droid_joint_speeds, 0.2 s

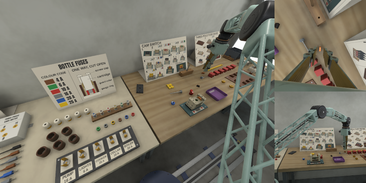R joints 5 57 52 0 71 -102, 1057 -91 65, 0 0 -100, 99 13 0, 28. Torso joints 22. Base. Camera 55 238 602, 65 24 -72, 35 -94 0

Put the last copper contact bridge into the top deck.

[0.00, 0.00, 0.02, 0.00, -0.02, -0.26, 0.84, 0.000, 0.000, 0.000, 0.00]
